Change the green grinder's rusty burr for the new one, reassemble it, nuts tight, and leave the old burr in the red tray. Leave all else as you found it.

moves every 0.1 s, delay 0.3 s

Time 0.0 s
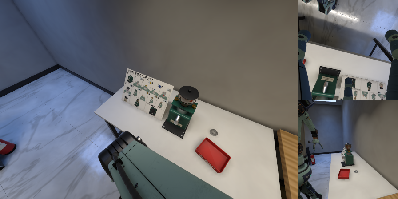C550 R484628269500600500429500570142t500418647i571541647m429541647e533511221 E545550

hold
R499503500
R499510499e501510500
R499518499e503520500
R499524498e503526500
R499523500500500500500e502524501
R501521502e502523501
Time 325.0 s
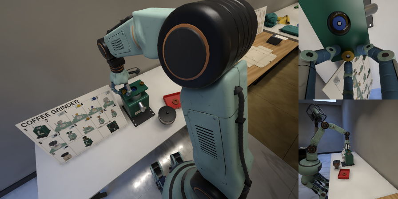C553 R461618353500600500491500400034t500475647i522513647m479512646e517523294 E478553

hold
hold
R500501500500500500500
hold
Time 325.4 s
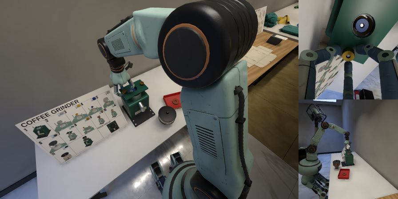C553 R462618353500600500553500415034t500475647i522513647m479512646e517523294 E478553

R500500500t500505500i496497500m504498500
R500499500500501500500
R500499500500503500500t500505500i496497500m504498500
R500500500500504500500t500505500i495497500m504497500
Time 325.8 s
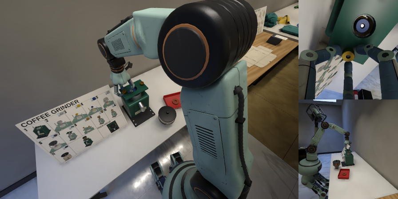C553 R462618353500600500553500415034t500475647i522513647m479512646e517523295 E478553

R500500500500508500500t500505500i495498500m504497500
R500500500500526500500t500500499i495498500m504497500
R500501499500544500500t500502499i498499499m501499499
R500501499500553500500t500510495i488494493m511494494
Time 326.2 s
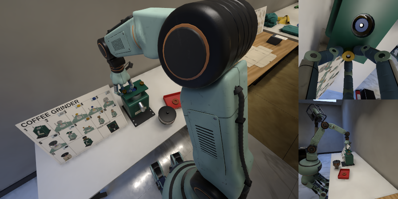C553 R462618354500600500549500413023t500481647i517510647m483510647e517523294 E478553

R499500500500555500500t500518492i479489487m520488488
R500500500500554500500t500523488i473486482m525484482
R500500500501555500500i474486483
R500499500501554500500m522483483
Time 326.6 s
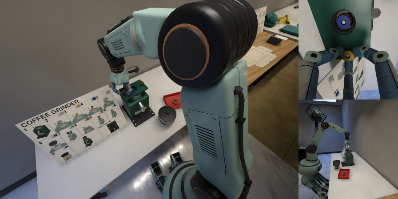C553 R462618353500600500487500401019t500482647i515508646m486510646e517523294 E478553

R500499500500555500500
R500499500500554501500i476485483
R500499500500555501500
R500499500500555500500
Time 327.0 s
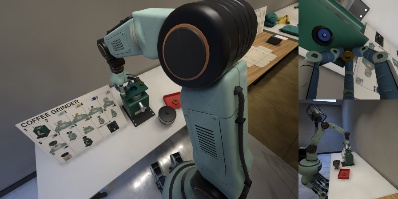C553 R462618353500600500418500442018t500483646i514509646m487510646e517523294 E478553

R500499500500554500500
R500500499500555500500
R501499499500553501500m522482483
R500499499500543500500
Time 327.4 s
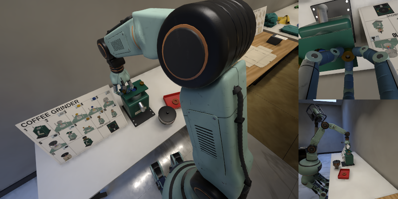C553 R461618353500600500402500520018t500483646i514508646m487510646e517523295 E478553

R500499499500531500500
R500499499501527500500
R500499499501525500500
R500499499500525500500
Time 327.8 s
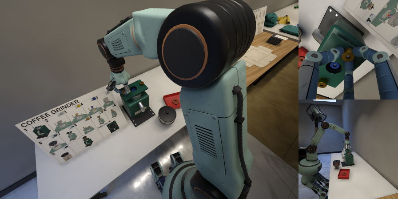C553 R461618353500600500438501578018t500483646i514508646m486510646e517523295 E478553

R500499499500525501500m521481483
R500499499500525501500
R500499499500525500500
R500499499500525500500
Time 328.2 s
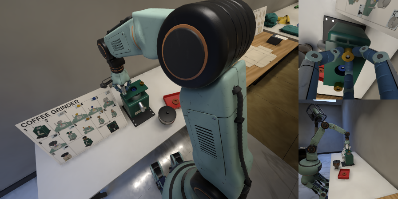C553 R461618354500600500472500596018t500483646i514508646m486509646e517523295 E478553

R500499499500525500500
R500499499500525500500
R500499499500525500500
R500499499501525500500m521480483
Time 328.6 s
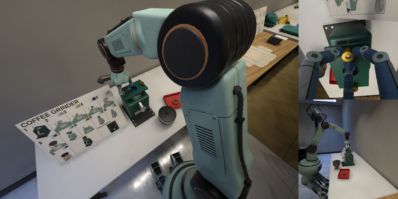C553 R462618354500600500510500600018t500483646i514508646m486509646e517523295 E478553

R500499499501525500500
R499499499500525500500
R499499499500525500500
R499499499500525500500
